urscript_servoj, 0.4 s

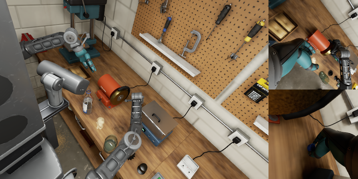R joints 82 8 -84 40 59 -51 4, 790 -93 28, 16 -30 -94, 86 50 -1, 14, tips 15 26 124, 15 66 125, 6 44 64, -10 41 57. L joints 114 57 -84 93 117 -86 106, 533 186 354, -10 -86 -50, -53 -38 76, 46, tips 15 -17 124, 24 -77 126, 6 -77 125, -10 -40 66. Torso joints 632. Base. Camera -29 -335 1002, 67 26 -70, 56 -79 24
servoj([1.4254, 0.1366, -1.4634, 0.7033, 1.0283, -0.8953, 0.0648]) # right
rq_move(218) # right
set_thumb([0.015, 0.026, 0.124]) # right
set_index([0.015, 0.066, 0.125]) # right
set_middle([0.006, 0.044, 0.064]) # right
set_ring([-0.010, 0.041, 0.057]) # right
servoj([1.9906, 0.9870, -1.4731, 1.6243, 2.0396, -1.4925, 1.8548]) # left
rq_move(134) # left
set_thumb([0.015, -0.017, 0.124]) # left
set_index([0.024, -0.077, 0.126]) # left
set_middle([0.006, -0.077, 0.125]) # left
set_ring([-0.010, -0.040, 0.066]) # left
set_torso([0.632])
set_base([0.000, 0.000, 0.0000])

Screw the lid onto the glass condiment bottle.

servoj([1.5058, 0.3269, -1.4375, 1.0298, 1.0946, -0.9767, 0.2130]) # right
rq_move(255) # right
set_thumb([0.016, 0.040, 0.121]) # right
set_index([0.017, 0.053, 0.121]) # right
set_middle([0.006, 0.045, 0.063]) # right
set_ring([-0.010, 0.042, 0.056]) # right
servoj([1.9967, 0.9820, -1.4702, 1.6163, 2.0422, -1.4999, 1.8557]) # left
rq_move(133) # left
set_index([0.024, -0.078, 0.126]) # left
set_torso([0.628])
